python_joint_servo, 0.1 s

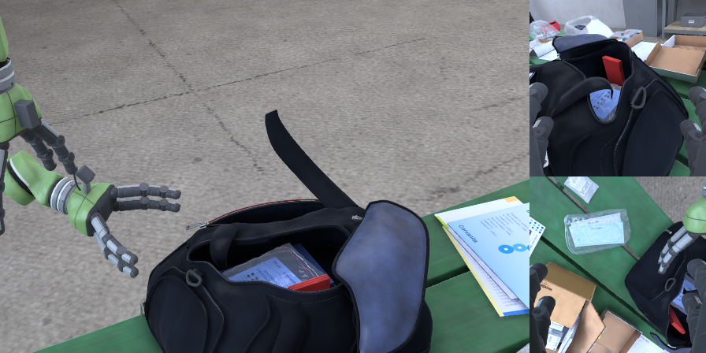R joints -13 46 62 7 116 153 39, 631 -71 426, 0 0 -100, 0 100 0, 126, tips 18 -74 147, 18 74 147, -18 74 147, -18 -74 147. L joints -15 -9 31 76 -27 -34 123, 687 109 242, 96 4 -28, -2 -98 -20, 126, tips 18 74 147, 18 -74 147, -18 -74 147, -18 74 147. Torso joints 789. Camera 1201 -578 850, -34 78 -53, 93 36 -6
right.servo_j([-0.226, 0.807, 1.075, 0.119, 2.020, 2.668, 0.675])
right.gripper.move(0.126)
right.move_thumb(0.018, -0.074, 0.147)
right.move_index(0.018, 0.074, 0.147)
right.move_middle(-0.018, 0.074, 0.147)
right.move_ring(-0.018, -0.074, 0.147)
left.servo_j([-0.264, -0.159, 0.538, 1.332, -0.469, -0.595, 2.154])
left.gripper.move(0.126)
left.move_thumb(0.018, 0.074, 0.147)
left.move_index(0.018, -0.074, 0.147)
left.move_middle(-0.018, -0.074, 0.147)
left.move_ring(-0.018, 0.074, 0.147)
torso.move(0.789)

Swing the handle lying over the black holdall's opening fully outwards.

right.servo_j([-0.226, 0.808, 1.074, 0.119, 2.020, 2.667, 0.675])
left.servo_j([-0.309, -0.048, 0.451, 1.248, -0.609, -0.575, 2.297])
